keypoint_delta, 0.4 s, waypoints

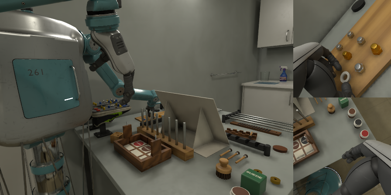R -98 37 426, -48 65 58, 69 70 -21, 96, tips 15 -12 123, 21 106 124, 4 106 125. L 13 400 1247, 0 100 0, 41 0 -91, 18, tips 17 -24 106, 17 -70 108, 7 -44 74. Base. Camera 416, -1 18 98, 100 4 0

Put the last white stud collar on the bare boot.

R500500500t500500500i500500500 L500510500498501505502501496i500500499m500500499 B500500500
